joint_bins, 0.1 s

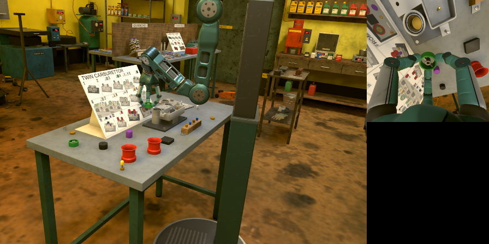R joints -6 -5 134 -41 -111 -127, 337 -41 136, 0 0 -100, -36 93 0, 34, tips 0 -26 152, 22 13 152, -22 13 152. Torso joints 816. Base. Camera -100 1228 545, 19 -92 -35, -97 -22 7

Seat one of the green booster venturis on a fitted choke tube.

145 129 126 130 129 126 35 128 128 128 128 128 128 128 128 128 128 128 128 128
